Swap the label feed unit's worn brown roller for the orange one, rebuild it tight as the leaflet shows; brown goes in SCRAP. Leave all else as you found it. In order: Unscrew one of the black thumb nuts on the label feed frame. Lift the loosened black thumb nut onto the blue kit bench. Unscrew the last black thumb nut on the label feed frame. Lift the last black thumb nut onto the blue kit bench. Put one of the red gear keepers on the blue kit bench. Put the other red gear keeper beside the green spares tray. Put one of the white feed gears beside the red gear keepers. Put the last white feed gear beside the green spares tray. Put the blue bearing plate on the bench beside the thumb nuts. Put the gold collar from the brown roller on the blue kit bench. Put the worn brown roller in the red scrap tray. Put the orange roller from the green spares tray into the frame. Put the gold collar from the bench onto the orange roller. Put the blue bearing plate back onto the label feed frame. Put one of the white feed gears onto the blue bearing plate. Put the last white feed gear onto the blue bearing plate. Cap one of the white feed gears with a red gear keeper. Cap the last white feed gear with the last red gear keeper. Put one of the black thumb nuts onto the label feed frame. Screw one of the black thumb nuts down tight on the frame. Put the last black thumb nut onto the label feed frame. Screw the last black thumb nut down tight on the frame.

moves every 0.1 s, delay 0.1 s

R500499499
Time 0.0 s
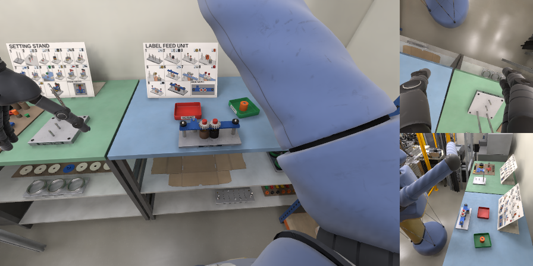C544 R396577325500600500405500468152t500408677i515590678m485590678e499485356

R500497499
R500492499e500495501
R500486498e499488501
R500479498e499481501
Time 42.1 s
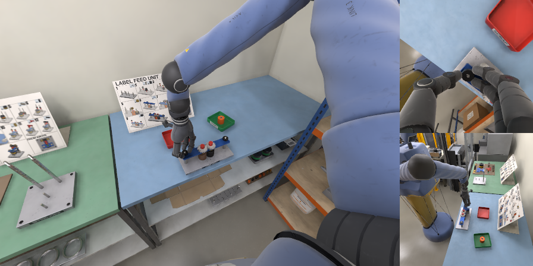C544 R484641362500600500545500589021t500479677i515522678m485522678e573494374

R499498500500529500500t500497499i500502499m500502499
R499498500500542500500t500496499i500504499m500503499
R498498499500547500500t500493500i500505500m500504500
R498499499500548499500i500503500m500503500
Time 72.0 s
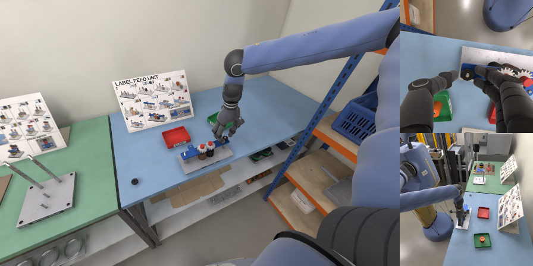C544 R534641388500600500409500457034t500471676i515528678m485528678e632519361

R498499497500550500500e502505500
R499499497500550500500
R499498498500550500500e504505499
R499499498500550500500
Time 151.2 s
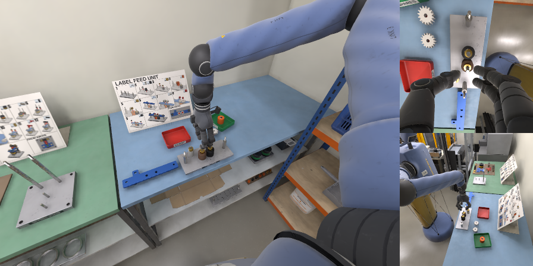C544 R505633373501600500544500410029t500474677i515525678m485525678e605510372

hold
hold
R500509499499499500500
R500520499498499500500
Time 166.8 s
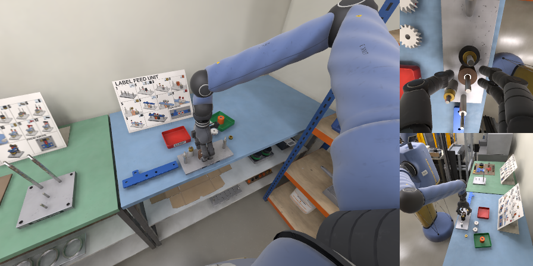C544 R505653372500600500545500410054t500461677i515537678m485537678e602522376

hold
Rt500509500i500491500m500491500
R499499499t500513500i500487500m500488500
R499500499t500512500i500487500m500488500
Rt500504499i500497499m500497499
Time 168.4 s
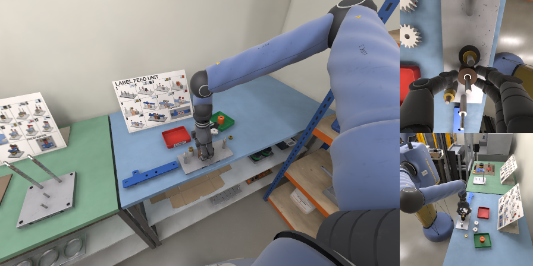C544 R504653373500600500545500410034t500472677i515528678m485527678e602522377

R500479499
R499471499e506482493
R499469499
R499467498
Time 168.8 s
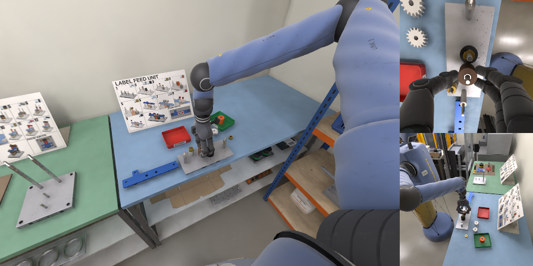C544 R504645372499600500544501410034t500472677i515528678m485528678e603518375

R499469499
R499471499
R500476499
R499485499
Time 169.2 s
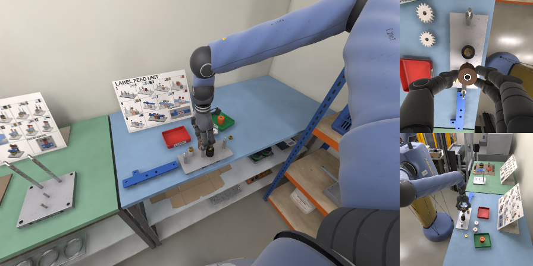C544 R505633372499600500544501410033t500472677i515528678m485527678e606511372

hold
R499498499
hold
R498497500
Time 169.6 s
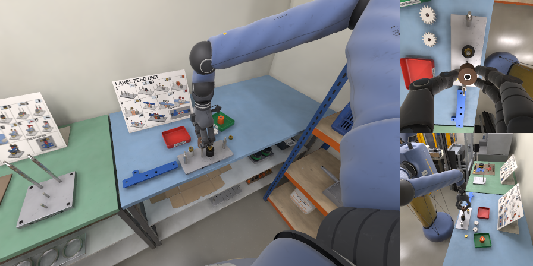C544 R504630372500600500544500410033t500472677i515528678m485527678e606509371

R492493505500504500500
R484489513500508500500e487494503
R474492522500513499500e476495508
R466499530500517499500e468503513
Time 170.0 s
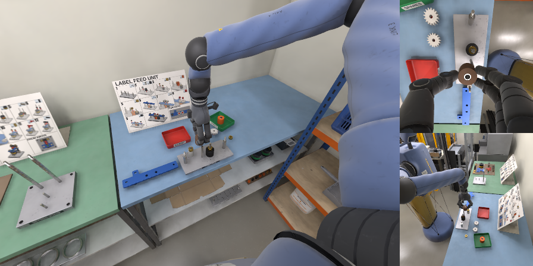C544 R500628376500600500537500407033t500472677i515528678m485527678e603508372

R461510534500519500500e463512516
R460517535501521500500e461515516
R461522535501521500500e460519516
R462523533501520501500e462521514
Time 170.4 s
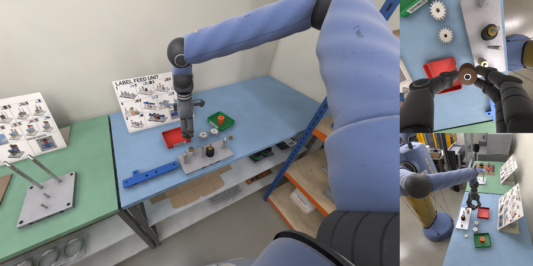C544 R484633391501600499510499400033t500472677i515528678m485527678e587510377

R466521529501518501500
R471517524502515501500
R479512517502511500500
R486508511501507500500
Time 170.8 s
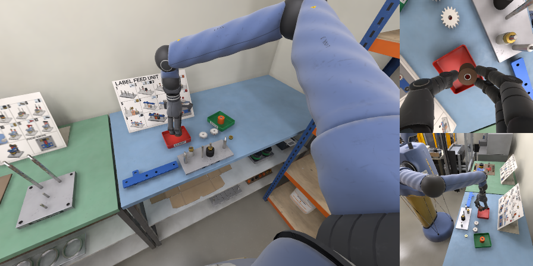C544 R471641403500600499485499401033t500472677i515528678m485527678e572517382

R493503505501504501500
R497500501
hold
hold
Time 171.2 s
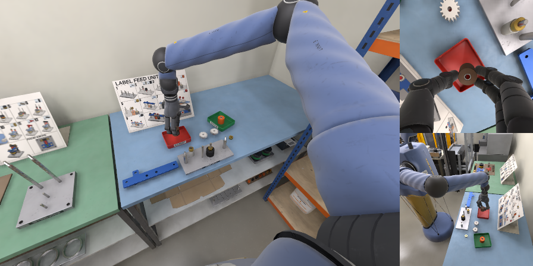C544 R469643405500600500480500402033t500472677i515528678m485527678e568520383

hold
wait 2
Rm500494498
hold
R500498499
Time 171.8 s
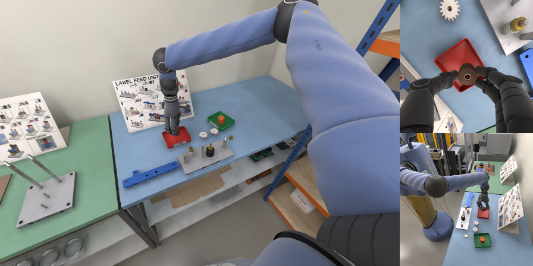C544 R469643405500600500481500402033t500472677i515527678m485527678e568520383

hold
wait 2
R499506502
R499515506
R498522507
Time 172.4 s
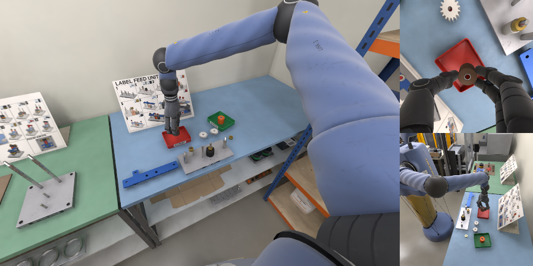C544 R469644406499600500481500402033t500472677i515527678m485527678e568521383

R498523505
R499519502e494512503
R500513499
R500505499
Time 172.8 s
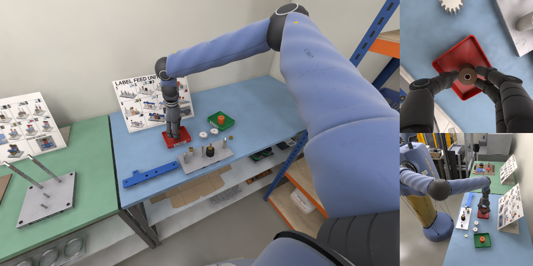C544 R468654408500600500481500402033t500472677i515527678m485527678e566527385

hold
R499499499
hold
Rt500505499i500496499m500496499
Rt500502500i500498500m500498500
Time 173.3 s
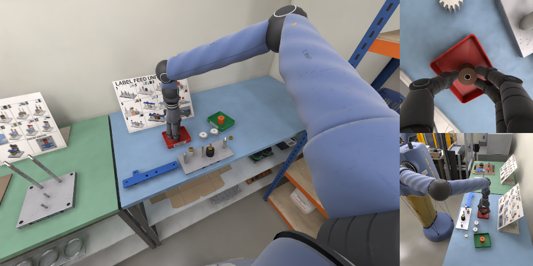C544 R468656408500600500481500402034t500472677i515528678m485527678e566527385

R499498499t500499500i500501500m500501500
Rt500498500i500502500m500502500
R500496499t500497500i500503500m500503500
R500487499t500496500i500504500m500504500
R501477499t500491500i500509500m500509500
R507470503500498499500i500507500m500507500
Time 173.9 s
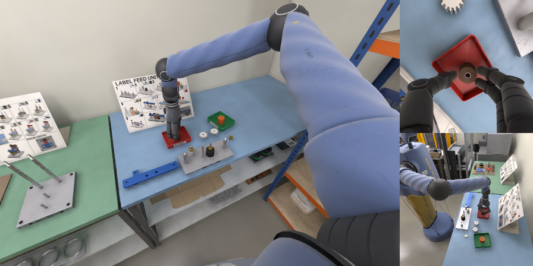C544 R468653408499600500481500402041t500468677i515531678m485531678e566526385

R517470508500495499500
R531480517500491500500e525487494
R544494523500487500500e532493494
R551501527500486500500e534498494
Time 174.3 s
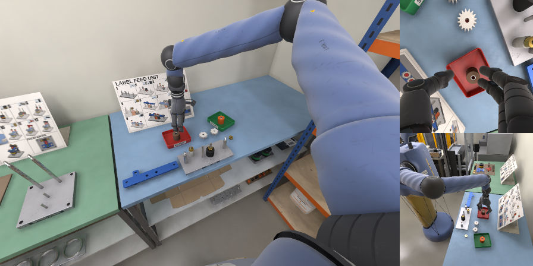C544 R478643414500600500490500401054t500461677i515537678m485537678e573519383

R551501528500486500500e533501494
R550501527500486500500e531500493
R550501527500486499500
R550500527501486499500
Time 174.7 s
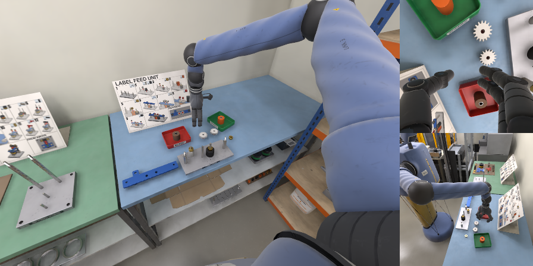C544 R499645426499600500511500401054t500461677i515537678m485537678e588518379

R551501527501486500500
R551501527501486500500
R548501526500487500500e524512495
R542500523500488499500e519512496
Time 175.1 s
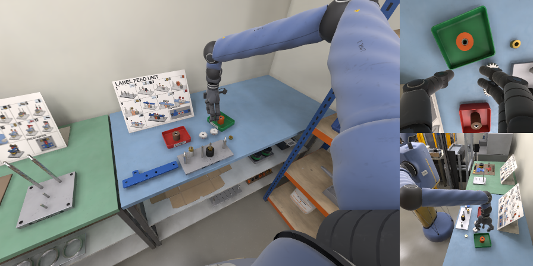C544 R521646438499600500531500405054t500461677i515537678m485537678e600518376

R536501519501490499500
R526500514501493499500
R517499509501496499500
R508498504501498499500
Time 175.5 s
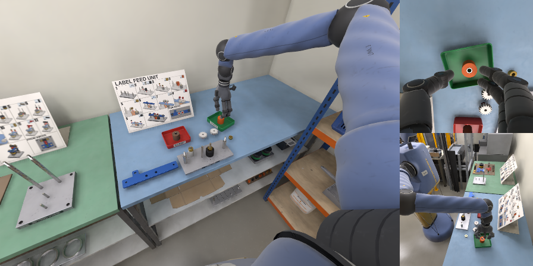C544 R534646446500600500543500410054t500461677i515537678m485537678e607521374

hold
hold
R499498498500500500500
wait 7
R496503494
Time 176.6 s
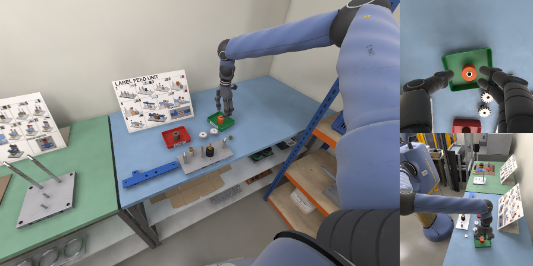C544 R536646447500600500544500410054t500461677i515537678m485537678e607521374

R493509489
R494514491
R497515496
R499515499
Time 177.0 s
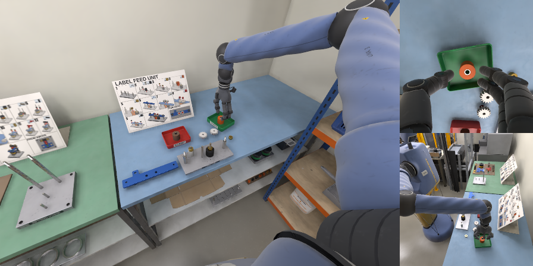C544 R534650444500600500544500410054t500461677i515537678m485537678e607523375

R500512499e501516503
R500507498
hold
hold
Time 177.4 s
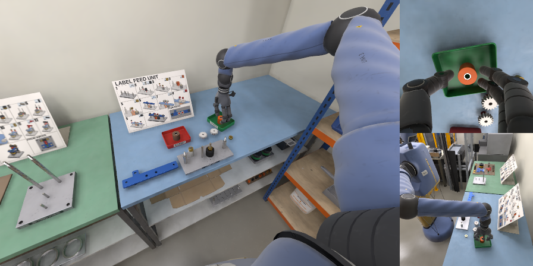C544 R534656444500600500544500410054t500461677i515537678m485537678e608527375

hold
Rt500509500i500491500m500491500
Rt500513500i500488500m500488500
R499499499t500513500i500488500m500488500
Rt500503499i500497499m500497499
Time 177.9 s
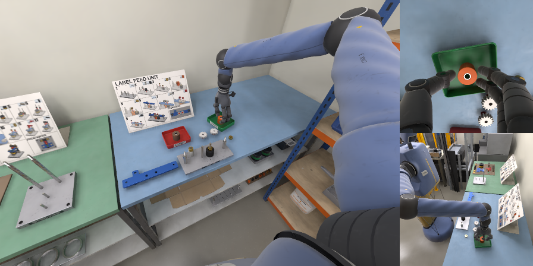C544 R534656444500600500544500410041t500468677i515531678m485531678e608528375

Rt500505498i500496499m500497499
Rt500506497i500494498m500496498
hold
R500499499t500507498m500495499
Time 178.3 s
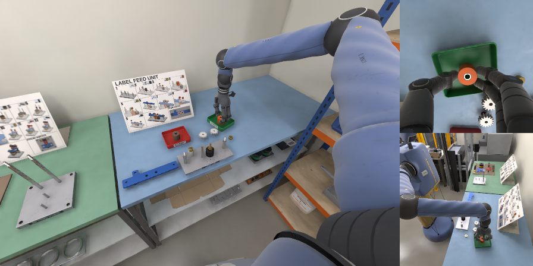C544 R534656444500600500544500410033t500472676i515528678m485527678e607528375

hold
Ri500494498
hold
hold
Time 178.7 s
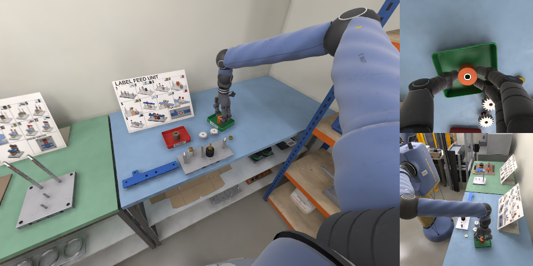C544 R534656444500600500544500410032t500472676i515528678m485526678e607528375

Ri500494499
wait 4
R500499499
hold
hold
R500488499
R499476497
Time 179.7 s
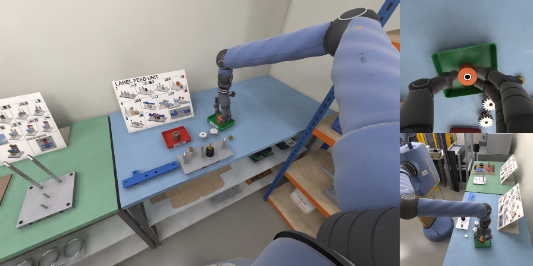C544 R534656444500600500544500410032t500472676i515528678m485526678e608528375

R494467486
R488467472
R483472459
R479477452e507488494
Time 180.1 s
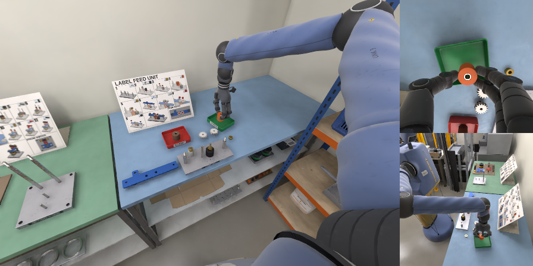C544 R532645439500600501544501410032t500472676i515528678m485526678e611522373

R477479448e506488494
R477479447e504490495
R478480446e503492496
R478479447e501491497
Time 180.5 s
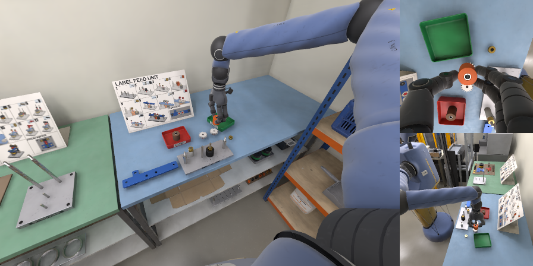C544 R523637419500600501544501410032t500472676i515528678m485526678e614517370

R477481446e498490498
R477483445e495493500
R477487445e494493501
R477492446e490495503
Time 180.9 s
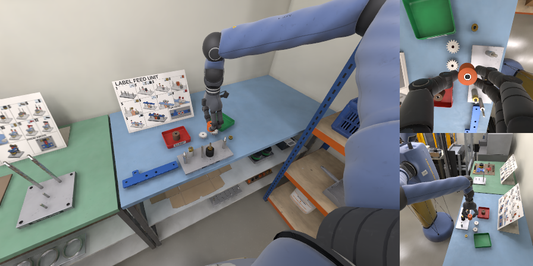C544 R514629397500600502544501410032t500472676i515528678m485526678e614512369

R479497452e487498505
R482500459e490499505
R487503470
R492505480
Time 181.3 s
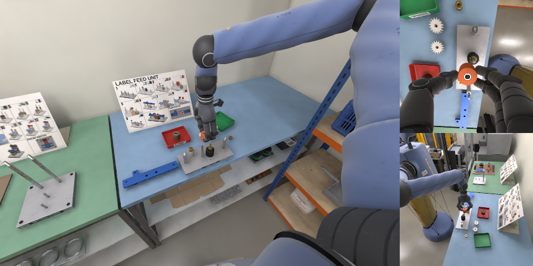C544 R507628377500600501544501410032t500472676i515528678m485526678e609510370

R496504490
hold
hold
hold
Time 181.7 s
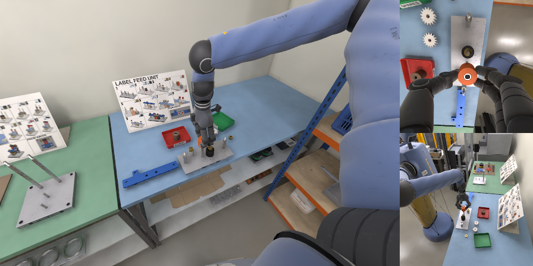C544 R505630372500600501544500410032t500472676i515528678m485526678e606510372

hold
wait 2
R499503498
R498506498
R498508499
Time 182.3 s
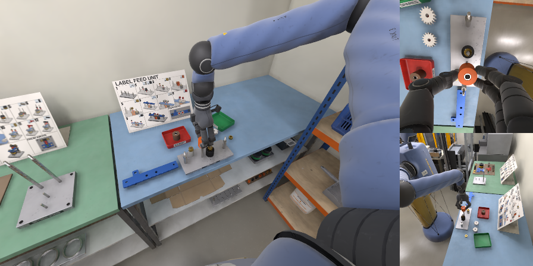C544 R505631372500600500544500410032t500472676i515528678m485526678e606511372

R499506499
hold
R499500498
hold
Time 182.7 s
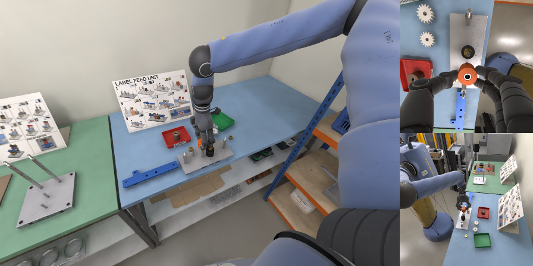C544 R504633372500600500544500410032t500472676i515528678m485526678e606513373

Ri500493498
R499500499
R499507499
R500516499
R500523498e499515505
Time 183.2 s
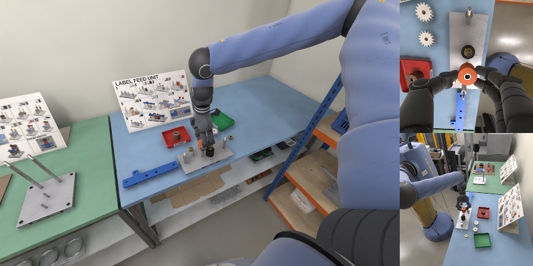C544 R504636372500600500544500410032t500472676i515528678m485526678e605514373

R499525498e498516506
R499525498e498518506
R499524498e499517505
R500521498e500516504
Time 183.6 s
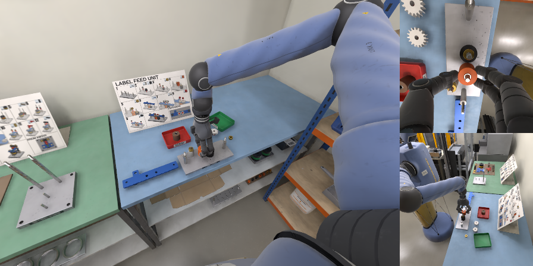C544 R504647372500600500544500410032t500472676i515527678m485526678e603520376

R500516499e501513503
R500508499e502507501
hold
hold
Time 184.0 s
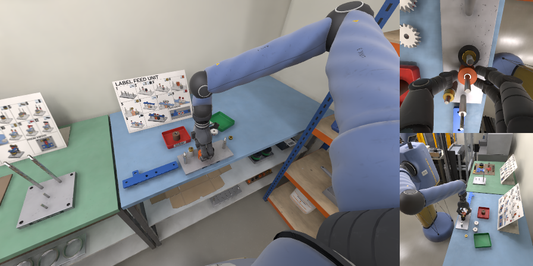C544 R504653372500600500544500410032t500472676i515527678m485526678e602524377

hold
Rt500505499i500495499m500496499
R499498499t500502500i500498500m500499500
Rt500499500i500501500m500501500
R499496499t500498500i500502500m500502500
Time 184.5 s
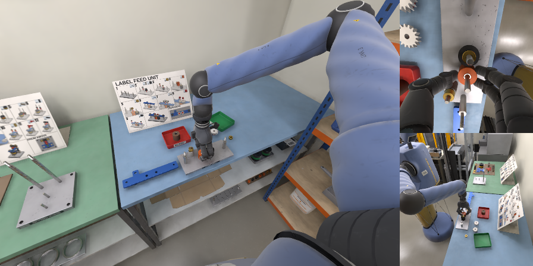C544 R504653372500600500544500410033t500472676i515528678m485526678e602524377

R499489499t500497500i500503500m500504500
R499480498t500496500i500504500m500505500
R500470498t500492500i500508500m500509500
R500464499e508482492
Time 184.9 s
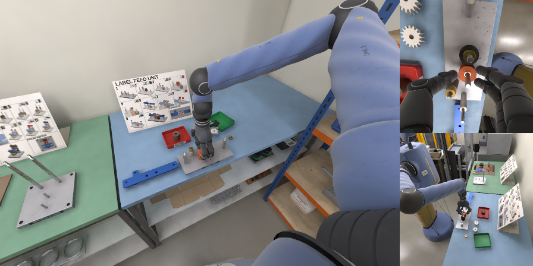C544 R504649372500600500544500410039t500468677i515531678m485530678e603522376

R499464499t500495500e507481492
R499471498e505484493
R499483499t500499500e504491496
hold
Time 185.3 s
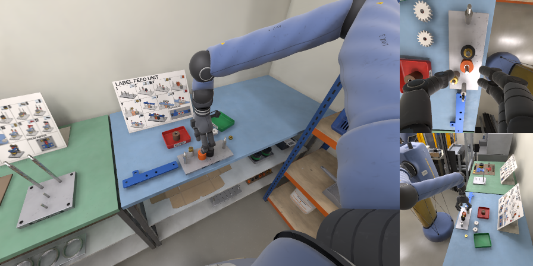C544 R504636372500600501544501410053t500462677i515537678m485537678e605514373

hold
hold
R507491505t500504500i500496500m500496500
R516484513t500512500i500488500m500488500
